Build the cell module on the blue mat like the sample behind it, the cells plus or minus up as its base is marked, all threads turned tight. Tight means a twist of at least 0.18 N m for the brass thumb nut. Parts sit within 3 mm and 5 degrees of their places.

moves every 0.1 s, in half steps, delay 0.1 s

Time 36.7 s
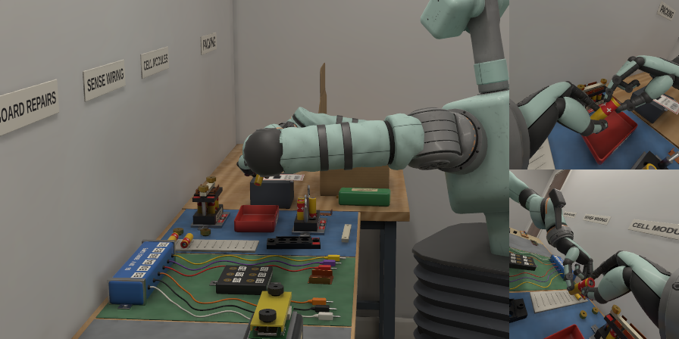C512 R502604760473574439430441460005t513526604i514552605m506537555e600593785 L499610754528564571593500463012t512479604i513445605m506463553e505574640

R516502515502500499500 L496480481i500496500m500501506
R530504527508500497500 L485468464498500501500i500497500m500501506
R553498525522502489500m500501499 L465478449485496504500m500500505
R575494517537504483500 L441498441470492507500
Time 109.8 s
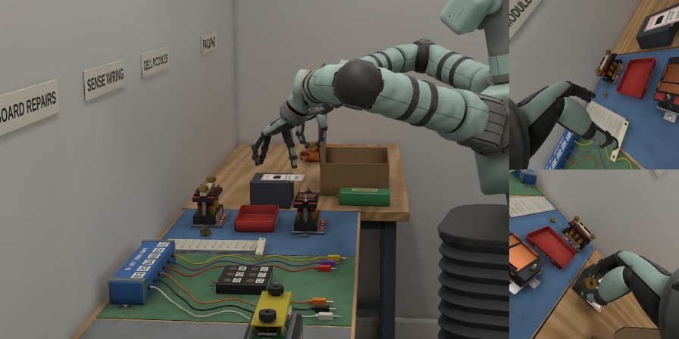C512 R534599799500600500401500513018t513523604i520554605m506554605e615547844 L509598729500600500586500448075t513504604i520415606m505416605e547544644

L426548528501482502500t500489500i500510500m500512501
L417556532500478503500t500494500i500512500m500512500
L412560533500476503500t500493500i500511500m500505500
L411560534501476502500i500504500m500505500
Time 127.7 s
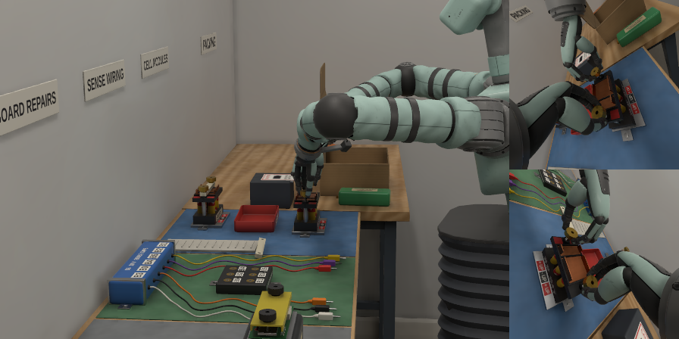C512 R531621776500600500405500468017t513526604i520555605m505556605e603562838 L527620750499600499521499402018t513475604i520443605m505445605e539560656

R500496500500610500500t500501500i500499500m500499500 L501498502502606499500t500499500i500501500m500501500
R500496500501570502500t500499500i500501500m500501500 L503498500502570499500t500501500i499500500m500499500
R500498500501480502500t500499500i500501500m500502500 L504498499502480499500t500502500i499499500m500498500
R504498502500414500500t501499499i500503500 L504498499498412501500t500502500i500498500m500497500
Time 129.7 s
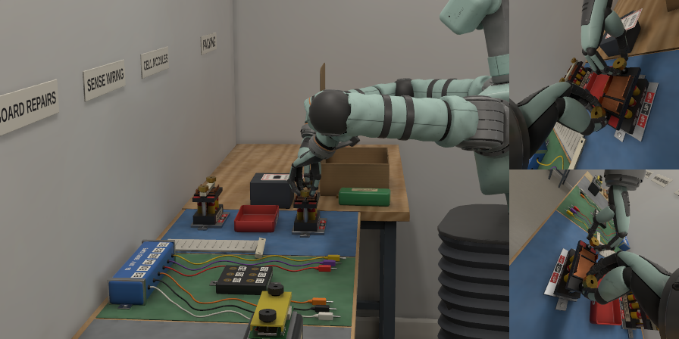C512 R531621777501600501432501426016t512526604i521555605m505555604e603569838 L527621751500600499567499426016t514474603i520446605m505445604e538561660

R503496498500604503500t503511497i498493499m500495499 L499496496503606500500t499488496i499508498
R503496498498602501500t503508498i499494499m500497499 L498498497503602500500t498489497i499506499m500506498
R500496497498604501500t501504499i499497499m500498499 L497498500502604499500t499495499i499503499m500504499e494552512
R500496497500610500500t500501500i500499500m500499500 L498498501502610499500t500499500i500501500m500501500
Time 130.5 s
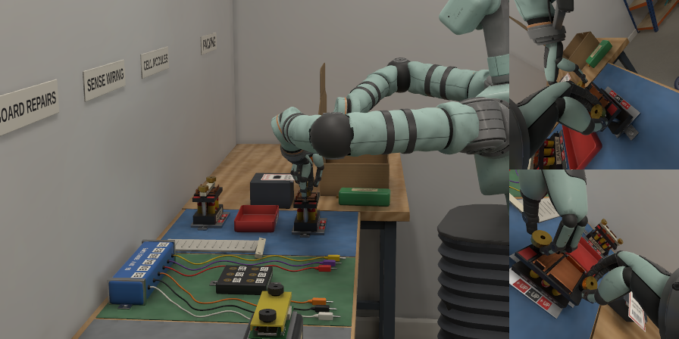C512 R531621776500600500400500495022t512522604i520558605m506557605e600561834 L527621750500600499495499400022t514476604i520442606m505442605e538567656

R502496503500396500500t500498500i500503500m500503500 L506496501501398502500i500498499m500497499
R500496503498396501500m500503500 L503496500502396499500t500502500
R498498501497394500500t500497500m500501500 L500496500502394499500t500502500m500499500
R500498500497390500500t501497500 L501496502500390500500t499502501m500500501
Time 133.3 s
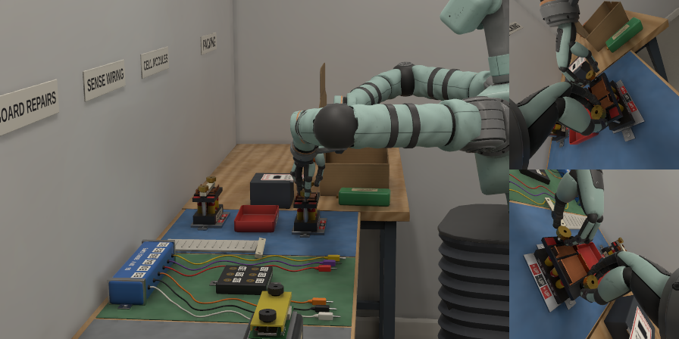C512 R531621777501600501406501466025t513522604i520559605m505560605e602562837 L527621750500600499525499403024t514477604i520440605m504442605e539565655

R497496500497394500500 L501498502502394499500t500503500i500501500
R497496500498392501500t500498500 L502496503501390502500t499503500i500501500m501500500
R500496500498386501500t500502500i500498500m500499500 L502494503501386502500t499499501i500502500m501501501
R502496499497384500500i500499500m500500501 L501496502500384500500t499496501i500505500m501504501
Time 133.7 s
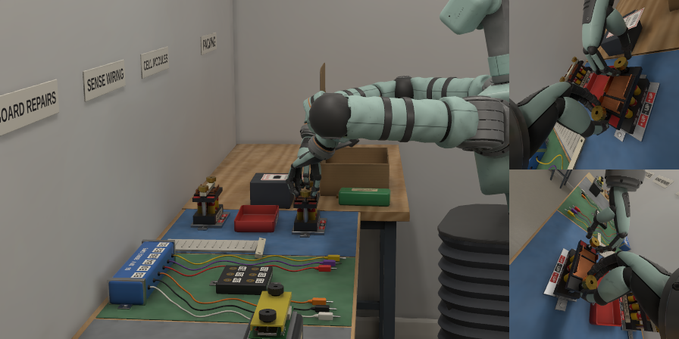C512 R530621777500600501472501404025t513521604i520559605m505559605e599574833 L527621750501600501592500462027t513480604i520440605m505440605e536560669

R502496496497390500500t500510498i499496499m500497499 L500496500498390501500t500498500i500502500m500502500e505454611
R504496495498428501500t501518494i499491497m500492497 L502494499498428501500t500494498i499504499m500504498
R505496496501478502500t502525490i499488496m500488495e487512475 L502494499498478501500t502486496i499507498m500506497
R503496498503540500500t502523491i499489497m500491497 L503498498497538500500t503478493i499510497m500509497
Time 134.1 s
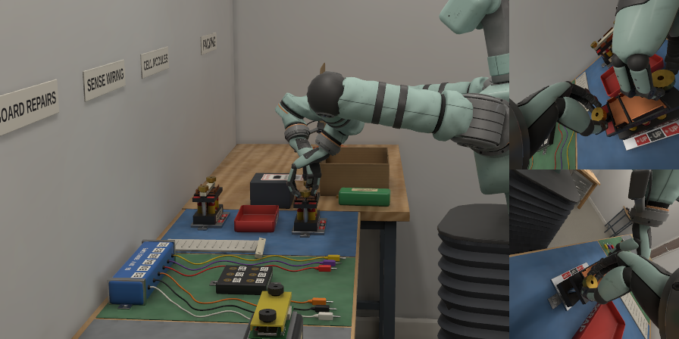C512 R530621777500600499524499403018t513525604i519556604m505556604e591576822 L527621751500600501599500514022t512479604i520444605m505444604e537553683

R503496498502590499500 L503496498499588498500t503475491i499510497m499509497
R504496499503612500500 L503496498500612500500t503476491i499510497
R504496499501618502500t503520493i499491498m499493498 L503498498500616500500t503478492
R503496498498616501500t503517494i499492498m499494498 L500496497500616500500t502482495i499509498m500507498
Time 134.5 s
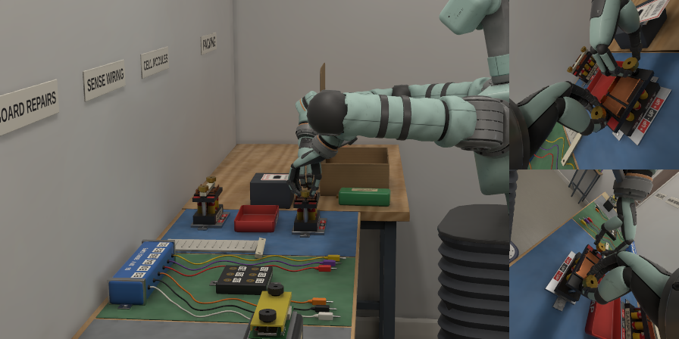C512 R530621777500600502459502409017t512526604i520556605m506555604e599577833 L527621751501600500587499451016t512475604i520446605m504446604e536560669

R503496498498610501500t503513496i499494499m499496499 L500498497500614500500t501487496i499507498m501505498
R503496498498606501500t503510497i499496499m500498499 L500498497503608500500t501491498i499505499m501504499
R503498498498604501500t502508498i499497499m500499500 L499496498503604500500t500495499i499504499m500502499e501530492
R500498497500606500500t501504499i500498500 L500498500502606499500t500497500i499502500m500502500
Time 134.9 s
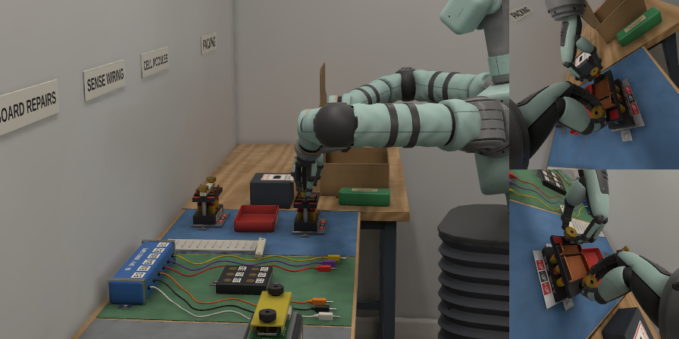C512 R531621777500600500402500478018t513526604i520557605m505556604e602564837 L527621750499600499512499401018t513475604i520444605m505445605e538566655

R499496498500612500500t499500500i500499500m500499500 L500498500502612499500t500499500i500501500m499501500
R499496498501562502500t500499500i500501500m500500499 L500496500502564499500t500500499i501500500m500499500
R502498499501470502500i500502500m500501500 L502498499502470499500t500501500i500499500
R506498501502408499500t501500499i500503500m500503500 L504498499500408500500t500502500i500499500m500498500e508468467
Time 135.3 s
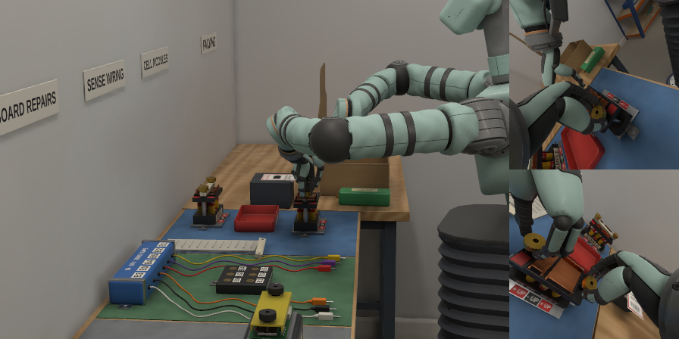C512 R530621776500600500402500521021t511522604i520557605m505556604e597561830 L526621750500600500469500405020t513476604i521443606m505444605e537572660

R505496504500392500500t501499499i500503500m500504500 L506496501500392500500t500503500i500498500m500498500
R502496503498392501500t500498500m500504500 L504494502502392499500t500504499i500497499m500496499
R498496501498394501500i500501500 L503496500503394500500i500497499
R497496500499394498500t500497500m500501500 L503496500503394500500t500503500i500499500m500499500
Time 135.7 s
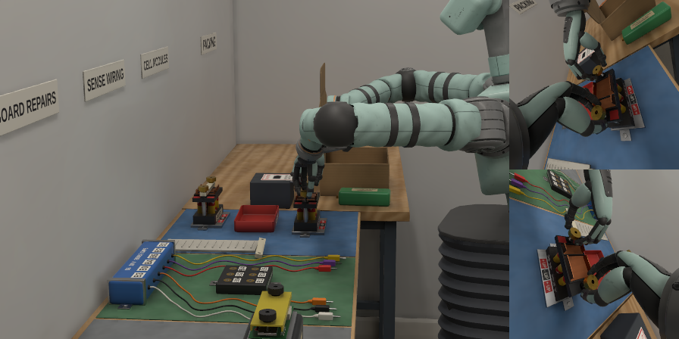C512 R531621777500600501417501445026t512522604i520560605m505560604e604566839 L527621750501600499546499411026t513479604i521440605m505440604e538564656

R498498501499390498500t500497500m500499500 L501496502501390502500i499500500m500500501
R500496500497384500500t501502500i500497500m500499501 L502496503500384500500t500499501i499503500m500501501
R502496499497382502500i500496500m500497501 L502496503500382500500t500496501i499505500m500504501
R502496496497394502500i500496500m500497501 L500496500498394501500m500505500
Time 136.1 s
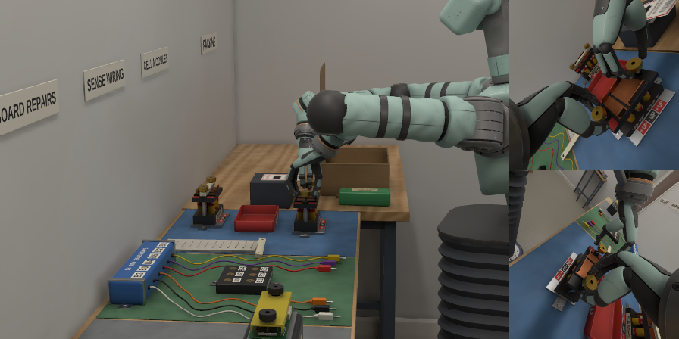C512 R530621777500600500498500400025t513521604i520558605m505560605e595577828 L527621751501600501599499488026t513480604i520442605m505441605e536558676

R504496495500438500500m500496500 L502494499498438501500t500499500i500499500m501500500
Rt500502500m500499500 L503494498498480501500t501493498i500501499m500502499
R503496498503498500500t501509498i499495499m500497498 Lt502485495i499505498m500505497
Rt501512497m500496498 Lt502477492i499510497m499510496
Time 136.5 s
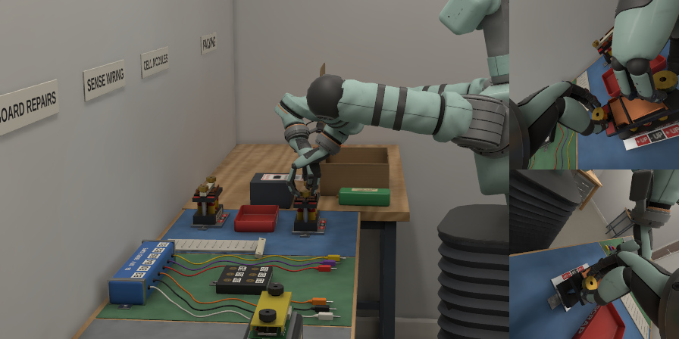C512 R530621776500600500525500403021t513522604i520556605m505557605e591577821 L527621751500600501599500515022t513478604i520443605m505443605e537554683

R503498500500512500500t501509498i499497499m500498499 L502498499499512498500t502477492i499509498
R503498500500554500500t501511497i499495498m500496499 L502498499499554498500t502477491i499510497m500509497
R503498500502596499500t501512497i499493498m500494499 L502498499500594500500
R503496500503614500500t502514496i499492498m500493498 L500498497500614500500t502478492e501546394
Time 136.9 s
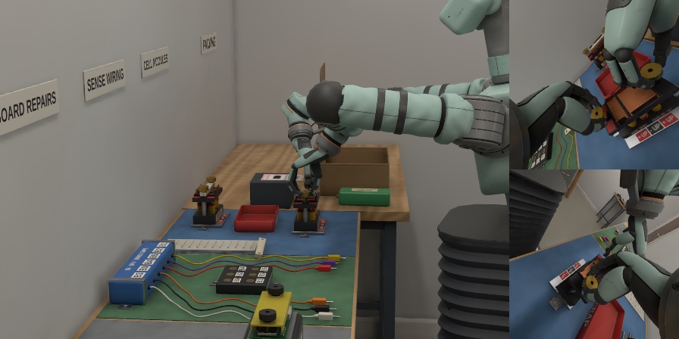C512 R530621777500600501498501400018t513525604i520555605m505556604e594578826 L527621751500600500599500488017t513475604i520446604m505445604e536557679

R503498500501616502500t502516495i499491498 L500498497500616500500t501480493i499509498
R503498500498612501500m500492497 L500498497500614500500t501482494i499508498m500508497
R503498500498606501500t502514496m500493498 L500498497502610499500t500487496i499506499m500505499
R503498500498604501500t501512496i498493498m500494498 L500498497503606500500t499490497i499505499m500504499
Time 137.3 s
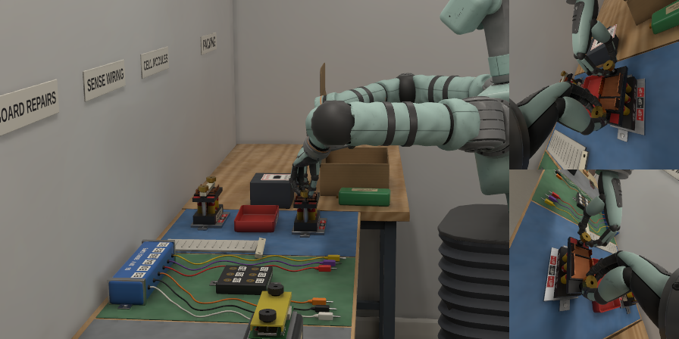C512 R531621777501600501423501437017t513525604i521555605m505556604e603570838 L527621750500600499555499417017t514474604i520445605m505445604e538564659

R502496499500606503500t501509498i498495499m500496499 L499498498503606500500t499493498i499504499m500503499
R502498499500610500500t500504499i499498499m500498499 L500498500500608500500t500497499i500502499m500502499
R500498500500610500500t500500499i501500500m500500499 L501498502502610499500t500501500i500501500m500501500
R500496500501546502500t500499500i501501500m500501500 L501498502503548498500i500499500m500499500
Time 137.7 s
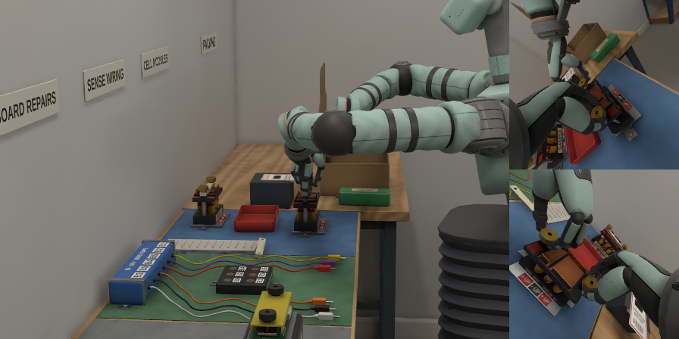C512 R531621776501600500403501523019t513524604i521555605m505556604e597560830 L527621750500600499467499406019t515475604i521444605m505444605e537571660

R503498500500452500500t500499500i500502500m500502500e520512527 L500498500502452499500t500501500
R506498501500404500500t500499500i500503500m500503500 L503496500498402501500t499502500i500498500m500498500
R505496504498396501500t500498500i500503500m500503500 L506494501501396502500t499504500i500498500m500497500
R502496503497396500500m500501500 L506496501503398500500
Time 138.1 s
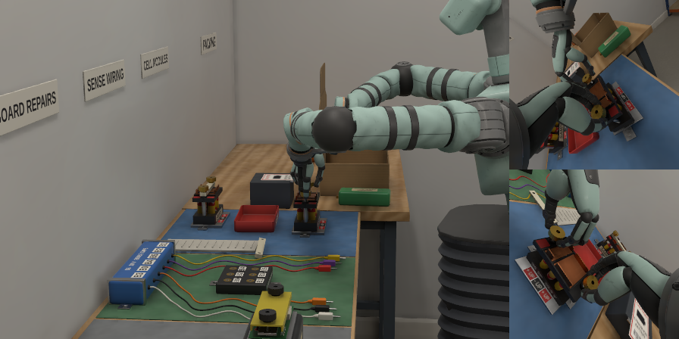C512 R531621776501600501402501479023t513522604i521558605m505558604e601562835 L527621750500600499512499401022t514477604i521441605m505442605e538566656

R498496501498394501500t500499500i500501500 L503498500502396499500t500504500m500499500
R497494500497392502500 L501496502502394499500t499503500i499500500
R499494498496390501500t500499500i500501500 L501494502501388502500i499500500
R502496499497386500500t500503500i499496500m500498501 L501496502498384501500t499497500i499504500m500503500
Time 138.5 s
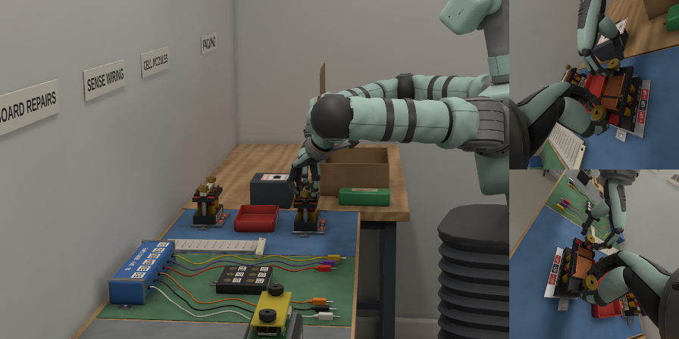C512 R530621777500600501447501415026t513521604i521559605m505559604e603570838 L527621750501600500579499439028t514481604i520440605m505440605e537561661

R503498498497384500500m500497501 L501496502498384501500i500505500m500504500
R502496496498398501500t500500501i499499500m500501500 L501496502498398501500t500497501
R502496496500442503500t501507499i499496499m500497499 L503494500498442501500t500500501i500501500m500499500
R503496498501496502500t502516495i499492497m500493497e496510488 L503496498498496501500t501493498i499502499m500502499
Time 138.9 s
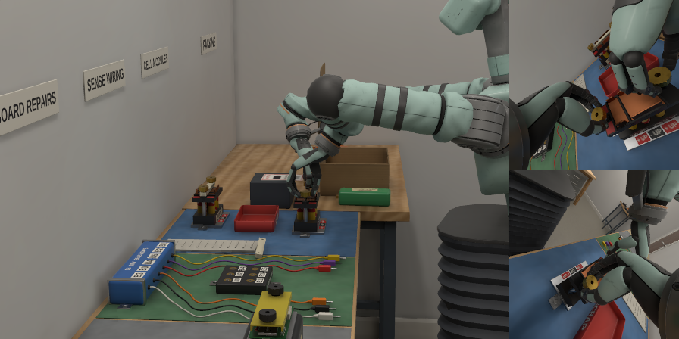C512 R530621777500600499522499403023t513522604i520557605m505558605e592577823 L527621751500600501599500512023t512480605i520445605m505444605e537554682

R504496499504556499500t503525491i498487497m500488496e528516541 L506498498500556500500t502484495i499506498m500506498
R504496499502600499500t503522492i499489497 L506498498499598498500t502476491i499510496m500510496
R504496499500616500500t503520493 L502496496500614500500i499510497e501546394
R504496499501616502500t504518494i499491497m499493498 L502496496501616502500i499512496m500511496
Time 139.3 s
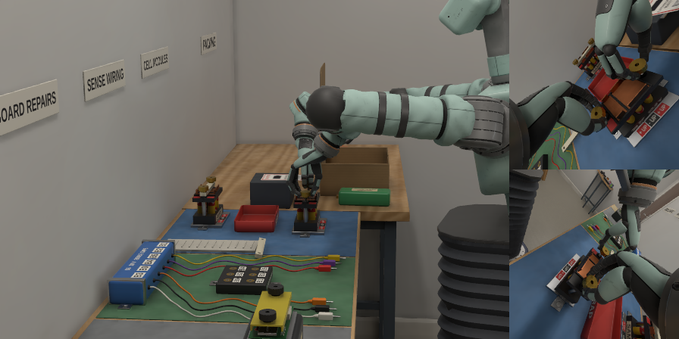C512 R530621777500600501474501403016t512526604i520555605m505555604e597579831 L527621751501600500594499465017t514475603i520446604m505445604e536559673

R504496499501614502500t503514496i499493498m499495499 L499496496501616502500t500480493i498511497
R504496499498612501500t503508498i499495499m500497500 L499496496500612500500t500482494m500510497
R503496498498606501500t502505498i499496499m500498499 L499496496502606499500t499484495i498510497m499509497
R503496498498604501500t502502499i499497499m500499499 L499496498502604499500t498489497i499507498m499506498e499544496
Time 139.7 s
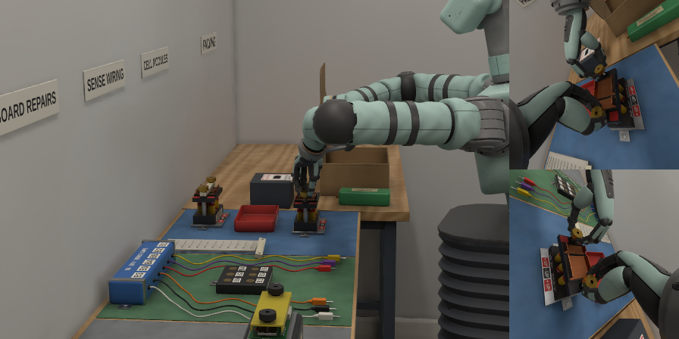C512 R531621777501600501410501456017t512526604i521556605m505555605e604569839 L527621750500600499534499406016t515474603i520445605m506444605e538563657

R500496497500608503500t500501500i500499500m500499500 L497498500503606500500t499495499i500503499m500503499
R499496498501606502500t499500500i500499500m500499500 L497496500502606499500t500500499i500499500m501500500
R500496497501536502500i500501500m500501500 L500496500502538499500t500501500i500499500m501499500
R503496498501444502500t501500500i500502500m500502500 L500498500502446499500t499502500i500499500m500498500
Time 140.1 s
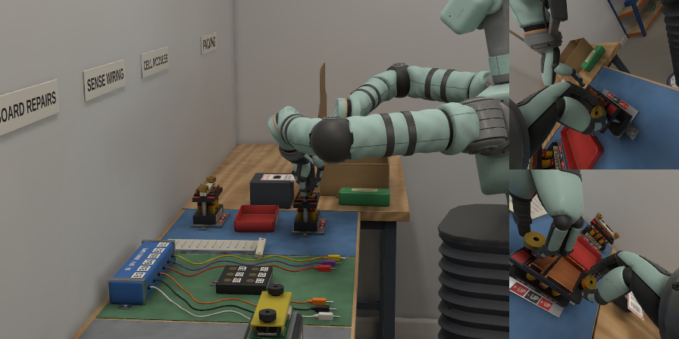C512 R531621776501600500403501526020t510523604i521556605m505555605e597562831 L527621750500600500464500407019t515476604i520444605m505443605e537572660

R506496501500400500500t502500500i500503500m500503500 L503498498500400500500t499502500i500499500m500498500
R504496502498392501500t501497500i500505500m500504500 L504496499501392502500t500503500i499498500m500497500
R501498502498394501500m500504500 L504496502503394500500t500502500
R498498501498396501500t500498500i500502500 L503496500502394499500t500502500m500499500
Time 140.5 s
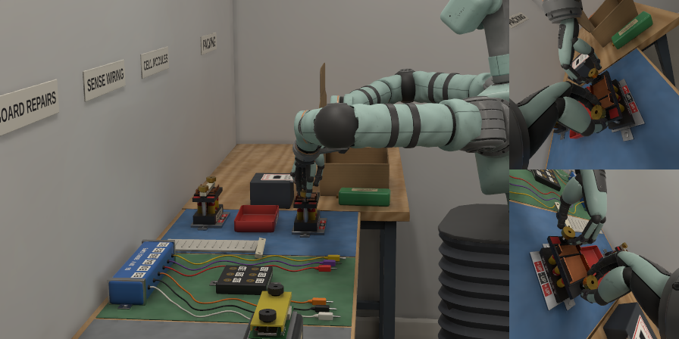C512 R531621777501600501415501448027t512521604i521561605m505560605e604568839 L527621750500600499543500410025t515478604i520441605m506440605e538564656

R498496501498394501500t500498500m500501500 L501496502502392499500t499502500
R500496500498388501500t501498500 L501496502501388502500t499503500i500499500
R502496499498384501500t501503500i499495500m500496500 L501496502498384501500t498498501i500504500m500504500
R503496498498382501500 L501496502498382501500
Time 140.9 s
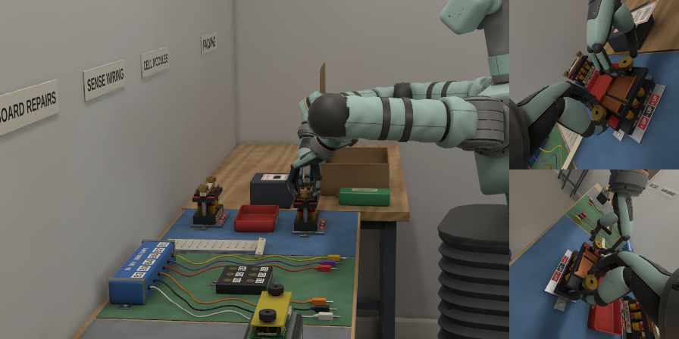C512 R530621777500600501482501402028t512520604i520560605m505560605e598577831 L527621750501600501596499472027t514480604i520441605m506441605e536560671

R504496495498404501500i500495500m500496500 L501494502498406501500i500504500m500504500
R504496495500452500500t500501500i500499500m501500500 L502494499498452501500t500496499
Rt501507498i499496499m500498499 Lt502487496i499505498m500504498
Rt502516495i499492498m500494498 Lt502479493i499508497m499508497
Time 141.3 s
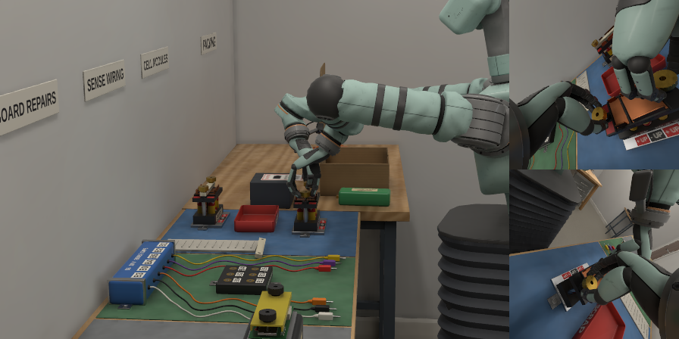C512 R530621776500600499525499403022t513522604i520557605m505557605e591578821 L527621750500600501599500515021t512479605i520445605m505444605e537554683

Rt501513496i499494498m500495498 Lt502483495i499506498m499506498
R502496499500522500500 L500496500500522500500t502483494i499507498
R503496500502568499500t501513496i499495498m500495498 L503496500500568500500
R503496500503604500500e553490578 L503496498500604500500t502484495i500506498m500503499
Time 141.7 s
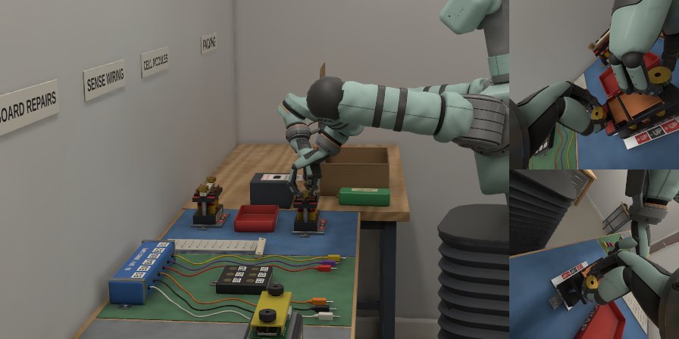C512 R530621777500600500511500401018t513525604i520555605m506556604e592578823 L527621751500600500600500501017t512476604i519446605m504447604e537555682

R503496500501616502500t502517495i499491498m499492498 L502496499500616500500t502487496
R503496500500614503500t502519493i499490497m499491497 L502496499500614500500t501489497m501503499
R503496500498610501500t502521493i498489497m499490497 L502496499500612500500t501490497i499506498
R503496500498606501500t502518494i498490497m500492497 L502498499502608499500
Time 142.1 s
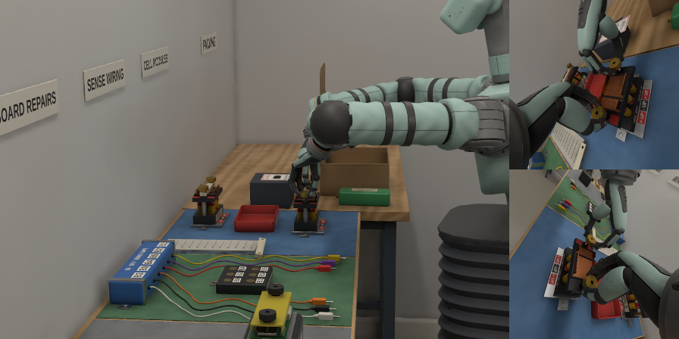C512 R531621777500600501432501426017t513526604i521555605m505555604e603572838 L527621750500600499567499426017t513475604i520444605m505446604e537564661

R502496499498604501500t501516495i498491498m500493498 L502496499502606499500t501491497
R502496499498606501500t501511497i499494499m500495499 L500496497502606499500t501493498i499505499m500503499
R502496499500612500500t500504499i500498500m500498500 L500496500502610499500t500498500i500502500m500501500
R500496500501598502500t500500499i500500499m500500499 L501496502502598499500t500501500i501500500m499500500
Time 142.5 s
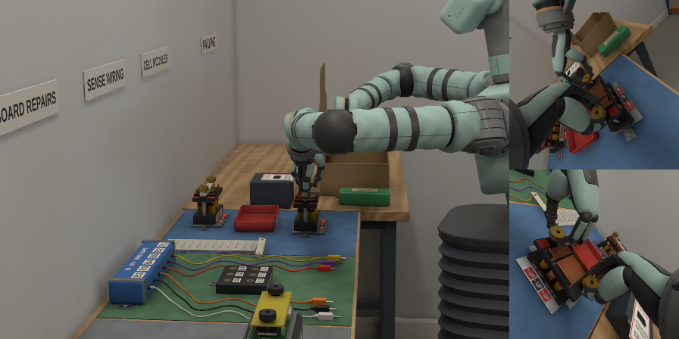C512 R531621777501600500400501498017t513526604i521556605m504555605e601562836 L527621750499600499492499400018t513474603i520443605m505445604e538568656

R500496500501518502500t500499500i500501500m500501500 L503498500503518498500t500502500i500499500m500499500
R503496500500432500500t500499500i500502500m500502500 L504498499502432499500t500502500i500499500m500498500
R506496501497398500500t500499500i500503500m500503500 L506496501500398500500t500503500i499498500m500498500
R504496502497396500500i500503500m500503500 L506494501500396500500m500498500
